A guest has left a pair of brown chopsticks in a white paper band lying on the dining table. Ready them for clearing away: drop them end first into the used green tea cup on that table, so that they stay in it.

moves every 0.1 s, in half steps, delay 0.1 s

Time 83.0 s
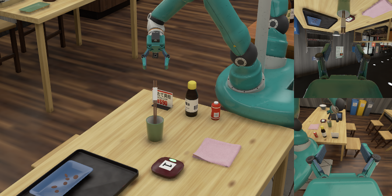C528 R549666809448531420415489551096e638621824 L503694678496550413600500496070e551623691

L502484509
L500492503
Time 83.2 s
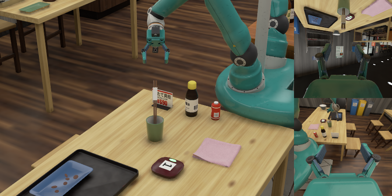C528 R549666809448531420415489551096e638621824 L503690680497550413600500496070e552622692

L500496500
hold
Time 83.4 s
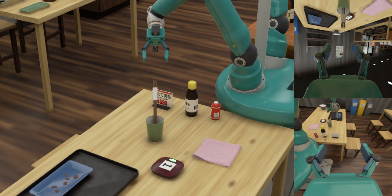C528 R549666809448531420415489551096e638621824 L503689681497550413600500496070e552622692

hold
hold
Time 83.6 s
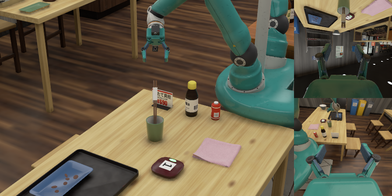C528 R549666809448531420415489551096e638621824 L503689681497550413600500496070e552622692

hold
hold
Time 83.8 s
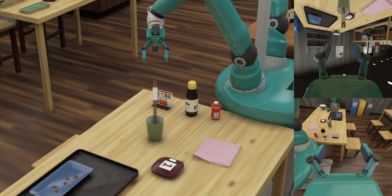C528 R549666809448531420415489551096e638621824 L503689681497550413600500496070e552622692

hold
hold
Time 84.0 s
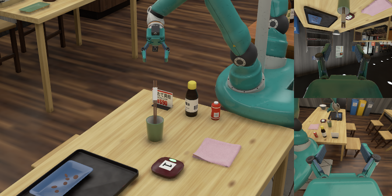C528 R549666809448531420415489551096e638621824 L503689681497550413600500496070e552622692

hold
